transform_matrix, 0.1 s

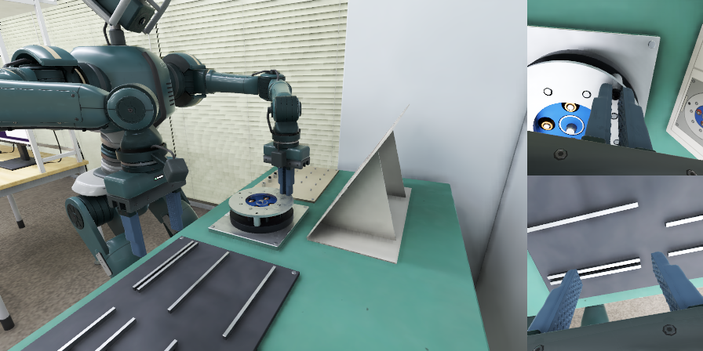R 432 -302 114, -1 1 -100, 1 -100 -1, 71. L 509 52 67, 0 0 -100, 99 -15 0, 8. Base. Camera 780 -574 363, -44 82 -35, 89 46 -3
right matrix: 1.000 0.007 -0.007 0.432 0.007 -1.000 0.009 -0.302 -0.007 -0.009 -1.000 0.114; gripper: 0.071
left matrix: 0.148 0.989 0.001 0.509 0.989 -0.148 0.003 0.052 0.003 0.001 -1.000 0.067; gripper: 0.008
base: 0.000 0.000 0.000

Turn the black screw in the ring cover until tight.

left matrix: 0.608 0.794 0.001 0.509 0.794 -0.608 0.002 0.052 0.002 -0.001 -1.000 0.067; gripper: 0.000
